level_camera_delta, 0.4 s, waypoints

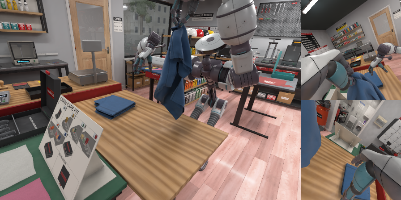R -35 249 1127, 0 100 0, -70 0 -72, 119, tips 21 -14 152, 30 130 154, 6 130 155. L 132 -65 844, -30 91 29, 85 39 -36, 0, tips 22 -40 153, 31 -61 154, 6 -58 153. Base. Camera 572, 2 39 92, 100 -5 0

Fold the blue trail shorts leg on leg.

R500500500 L506507506495524503500t502471490i498520491m501506496 B500500500
